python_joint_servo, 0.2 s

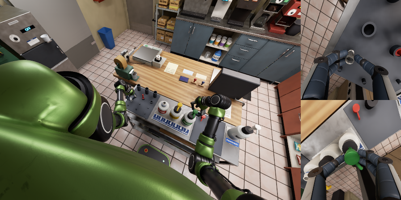R joints -8 11 111 29 -97 137, 526 -116 244, -3 -5 -100, -49 -87 6, 31, tips 0 -24 144, 12 25 147, -12 25 147. L joints 39 15 70 36 -93 78, 473 469 38, -3 5 -100, 47 -88 -6, 15, tips 0 16 146, 12 -16 147, -12 -16 147. Torso joints 832. Base. Camera 93 34 933, 44 24 -86, 48 -88 0
right.servo_j([-0.131, 0.187, 1.938, 0.498, -1.686, 2.384])
right.gripper.move(0.031)
right.move_thumb(0.000, -0.024, 0.144)
right.move_index(0.012, 0.025, 0.147)
right.move_middle(-0.012, 0.025, 0.147)
left.servo_j([0.686, 0.259, 1.228, 0.626, -1.618, 1.366])
left.gripper.move(0.015)
left.move_thumb(0.000, 0.016, 0.146)
left.move_index(0.012, -0.016, 0.147)
left.move_middle(-0.012, -0.016, 0.147)
torso.move(0.832)
base.move(0.000, 0.000, 0.000)

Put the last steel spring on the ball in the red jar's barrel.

right.gripper.move(0.037)
right.move_thumb(0.000, -0.027, 0.144)
right.move_index(0.012, 0.029, 0.147)
right.move_middle(-0.012, 0.029, 0.147)
left.servo_j([0.686, 0.259, 1.225, 0.626, -1.617, 1.364])
left.gripper.move(0.000)
left.move_thumb(0.000, 0.015, 0.146)
left.move_index(0.012, -0.011, 0.147)
left.move_middle(-0.012, -0.011, 0.147)
